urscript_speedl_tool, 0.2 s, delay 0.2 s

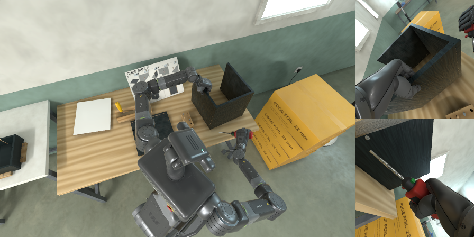R 426 1138 562, 55 63 55, -11 -59 80, 0, tips 18 38 119, 20 50 121, 5 43 119, -11 46 119, -27 60 109. L 169 1008 800, 0 100 0, -96 -1 -28, 8, tips 14 -31 124, 20 -55 125, 2 -53 124, -12 -51 121, -27 -50 109. Base. Camera 2033, -1 86 51, 100 2 0

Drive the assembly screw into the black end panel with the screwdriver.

speedl(in_tool([0.018, -0.096, 0.014, 0.49, 0.12, 0.46]), a=5) # right
rq_move(255) # right
set_thumb([0.000, 0.000, 0.000]) # right
set_index([0.000, 0.000, 0.000]) # right
set_middle([0.000, 0.000, 0.000]) # right
set_ring([0.000, 0.000, 0.000]) # right
set_little([0.000, 0.000, 0.000]) # right
speedl(in_tool([0.000, 0.000, 0.000, 0.00, 0.00, 0.00]), a=5) # left
rq_move(255) # left
set_thumb([0.000, 0.000, 0.000]) # left
set_index([0.000, 0.000, 0.000]) # left
set_middle([0.000, 0.000, 0.000]) # left
set_ring([0.000, 0.000, 0.000]) # left
set_little([0.000, 0.000, 0.000]) # left
set_base([0.000, 0.000, 0.00])
